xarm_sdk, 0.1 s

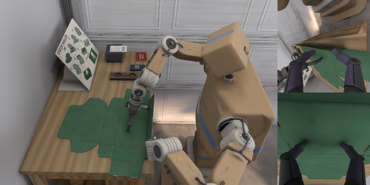R 462 -13 838, 22 0 -98, 3 100 1, 96, tips 0 -57 146, 0 55 147. L 335 187 918, 1 -65 -76, 24 74 -62, 46, tips 0 32 146, 0 -31 147. Base. Camera 361 853 1825, 5 -74 -67, -100 -7 1
right.set_servo_cartesian([461.8, -13.4, 838.3, 179.5, 12.4, 178.4])
right.set_gripper_position(645)
right.move_thumb(0.0, -57.0, 146.1)
right.move_index(0.0, 55.3, 146.7)
left.set_servo_cartesian([334.7, 187.0, 918.5, -140.8, 9.6, 169.7])
left.set_gripper_position(311)
left.move_thumb(0.0, 32.0, 146.5)
left.move_index(0.0, -30.8, 146.8)
base.move(0.0, 0.0, 0.0)

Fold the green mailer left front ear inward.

right.set_servo_cartesian([460.0, -13.7, 825.3, 180.0, 12.0, 179.4])
right.set_gripper_position(664)
right.move_thumb(0.0, -57.1, 146.6)
right.move_index(0.0, 57.5, 147.2)
left.set_servo_cartesian([333.8, 184.7, 895.1, -130.4, 0.5, 185.4])
left.move_thumb(0.0, 32.5, 146.4)
left.move_index(0.0, -31.1, 147.0)
base.move(0.0, 0.1, 0.0)
